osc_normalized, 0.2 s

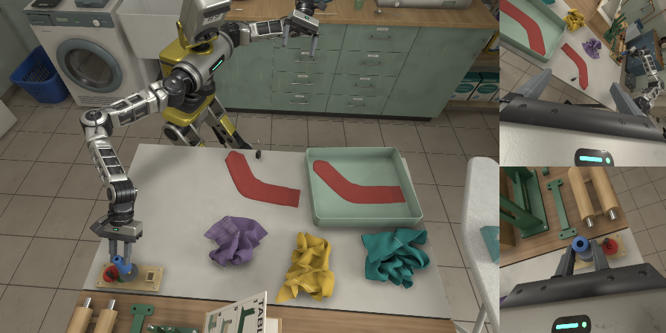R 243 -792 956, 19 -61 -77, -95 -30 1, 30. L 420 87 1202, 21 -79 -57, -74 -52 43, 110. Base. Camera 737 -901 1835, -28 53 -80, 89 46 -1

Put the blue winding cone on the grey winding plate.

[0.001, -0.001, -0.022, 0.000, 0.000, 0.000, 1.00, 0.000, 0.000, 0.000, 0.000, 0.000, 0.000, -1.00, 0.000, 0.000, 0.000]
